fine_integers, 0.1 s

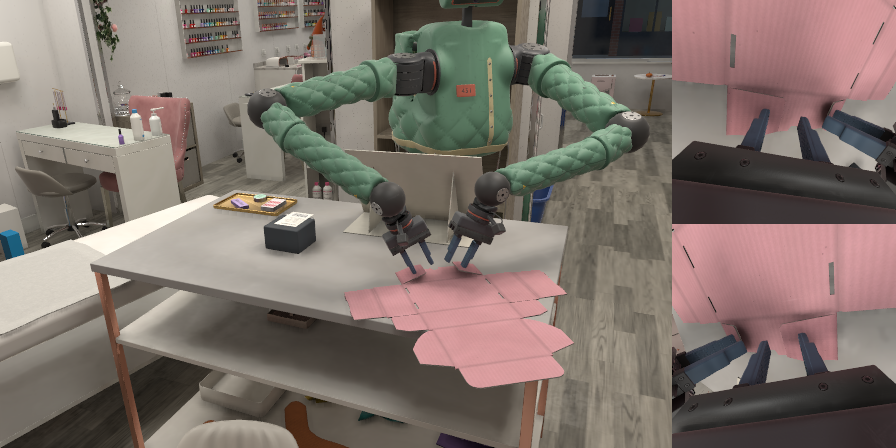R 697 -436 40, 3 42 -91, -8 -90 -42, 40. L 704 -338 40, -4 -42 -91, -8 -90 42, 40. Base. Camera 1911 -953 671, -91 22 -36, 25 97 -4
69666,-43592,4048,-27022,1200,-217,3989,70438,-33756,4006,27053,-1216,-244,4025,0,0,0

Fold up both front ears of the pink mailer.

69677,-43286,2581,-27016,1199,-229,4001,70348,-33976,2647,27037,-1213,-215,4026,-3,-9,-6
